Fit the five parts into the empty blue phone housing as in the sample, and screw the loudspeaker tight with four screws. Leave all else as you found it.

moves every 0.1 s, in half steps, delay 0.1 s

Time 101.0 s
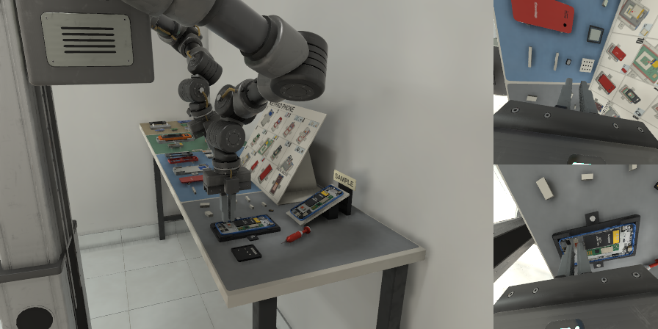C516 R490597462500600500594500535007e527502421 L480574536531594514588466532015e449482584

R488500474
R490500475
R492500483
hold
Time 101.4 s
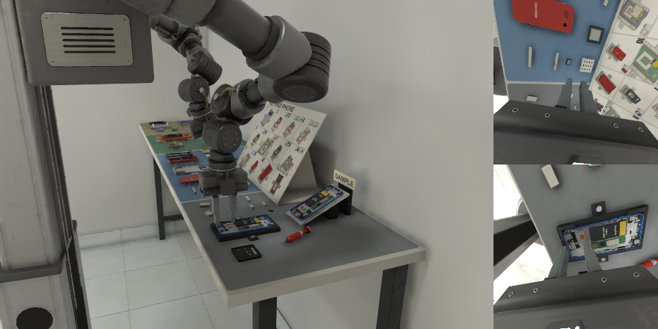C516 R488597458500600500594500535040e528503419 L480574535531594514588466532015e449482584

hold
hold
hold
hold
hold
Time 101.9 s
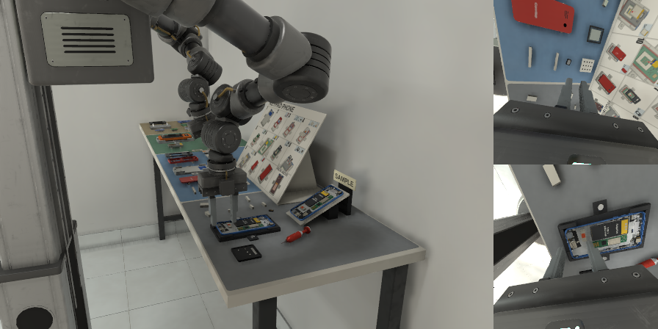C516 R488597458500600500594500535040e528503419 L480574536531594514588466532015e449482584

R500500500500512500497
R500502500500526500500
R500502500500550500500
R500502500500572500497
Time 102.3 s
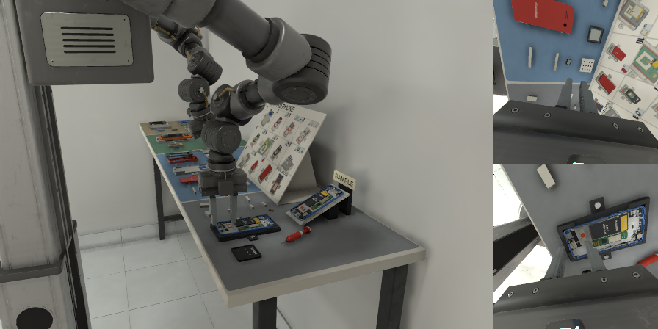C516 R488597458500600500598500519037e527504419 L480574536531594514588466532015e449482584

R501502498500590500500e497516489
R500504500502602501497e500506496
R500504500501606498500
R500502500500606500497e499500502
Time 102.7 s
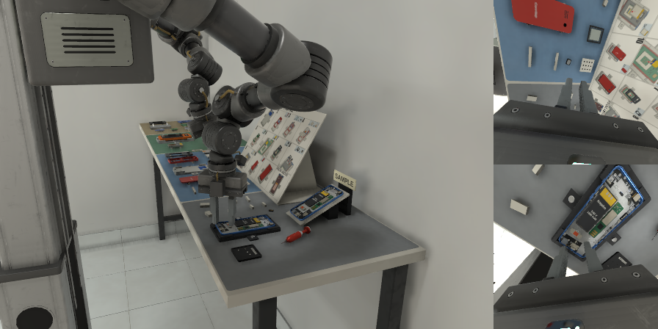C516 R488598458500600500589500455031e527507417 L480574535531594514588466532015e449482584

R500502500500598500500
R500502500500586500497e499504494
R498502499500564500500e498502499
R500500500500544500497e503488507
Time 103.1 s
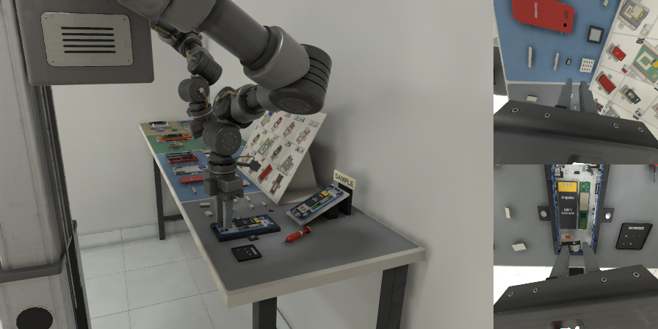C516 R488598458500600500549500413025e527508417 L480573535531594514588466532015e449481584

R500500500500522500500
R500500500500508500497
hold
R501500498500500500497
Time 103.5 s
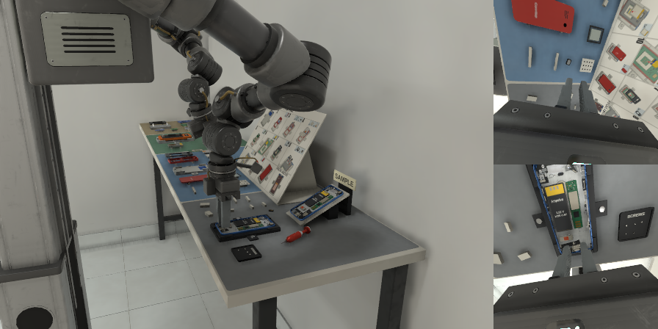C516 R488598458500600500540500408019e527506417 L480574536531594514588466532015e449482584

hold
hold
hold
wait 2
R500506500500488500497
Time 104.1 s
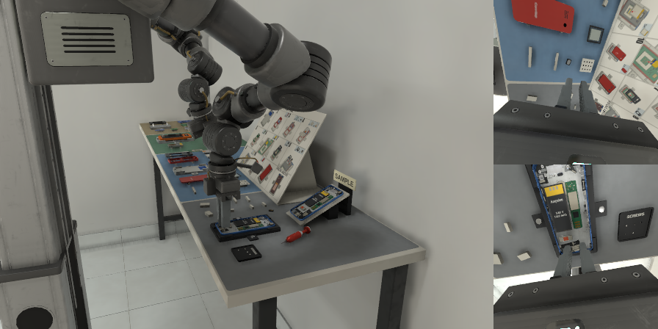C516 R488598458500600500540500408016e527506417 L480574536531594514588466532015e449482584

R500510500501480498500
R500512500501484498500
R500510500
R500510500
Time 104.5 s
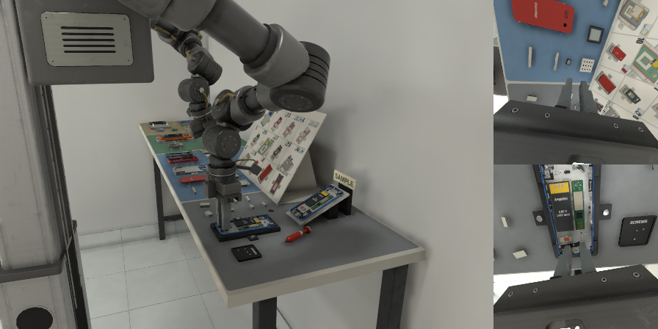C516 R488600458501600500548500413016e526507418 L480574536531594514588466532015e449482584

hold
hold
hold
R498502499500500500497
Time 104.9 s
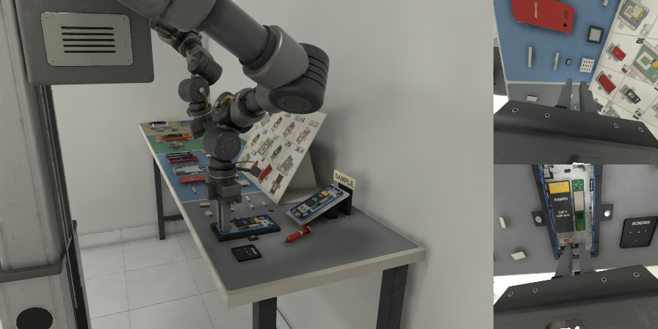C516 R488601458501600500548500412013e526507417 L480574535531594514588466532015e449482584

hold
R501500498499500502497
hold
hold
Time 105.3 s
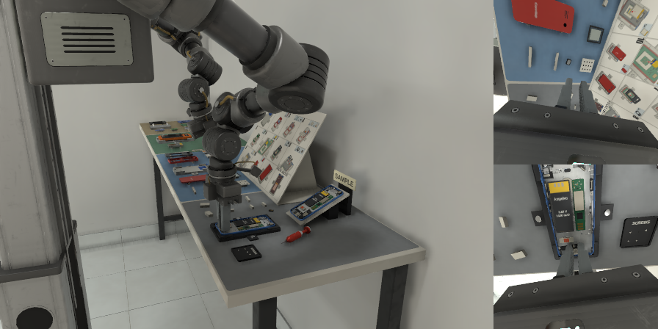C516 R488601458500600500548500412010e526507417 L480574536531594514588466532015e449482584

hold
R500500500501504498500
R499500497501510498500
R499500497500512500500
R498500496499512502500
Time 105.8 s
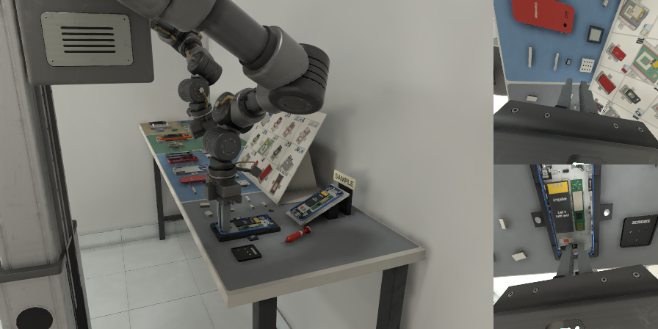C516 R488601458500600500545500411009e526508417 L480574536531594514588466532015e449482584

R498500499500508500500
R498500499500504500500
hold
R498500499500500500504
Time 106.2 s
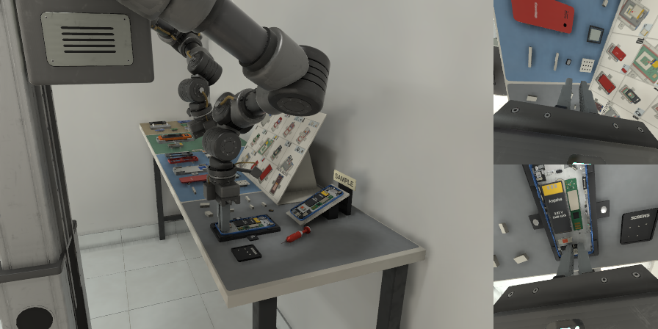C516 R488601457500600500540500408009e526508417 L480574535531594514588466532015e449481584

hold
hold
R500496500
R500492500
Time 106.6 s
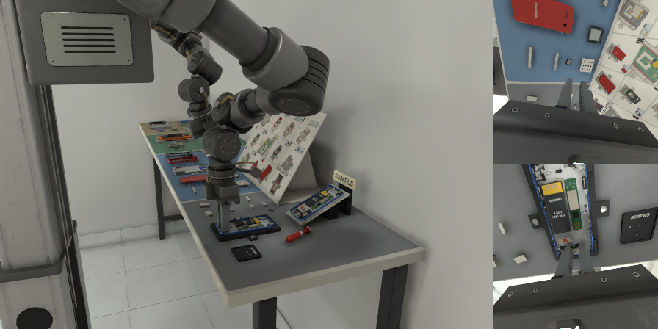C516 R488601457500600500540500409013e526508417 L480574535531594514588466532015e449482584

R500484500
R500480500
R500484500
hold
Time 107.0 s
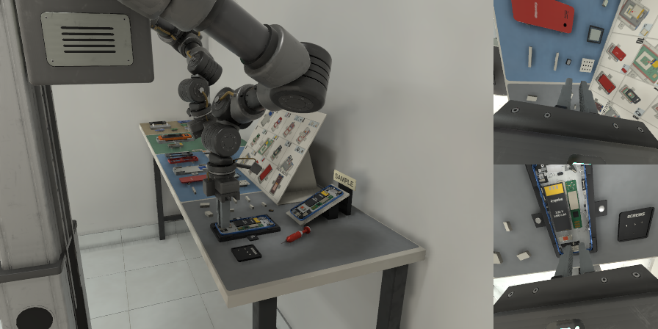C516 R488598457500600500540500409013e527507417 L480574536531594514588466532015e449482584

hold
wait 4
R503500502500488500500
R509500505500474500504
R517500510500450500500
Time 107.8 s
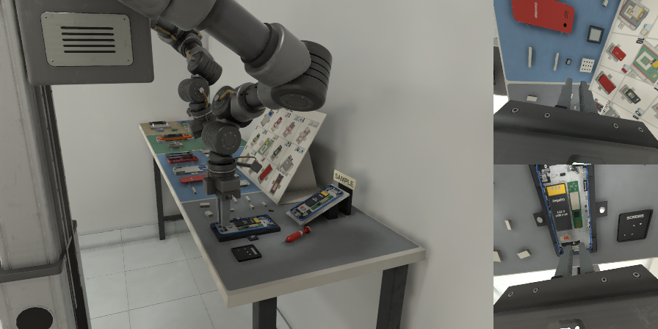C516 R489598458500600500548500412013e527506417 L480574535531594514588466532015e449482584

R524500515500430500508e508468517
R531500519500410500500
R536500522500400500504e506474513
R536500522500394500500e503486507
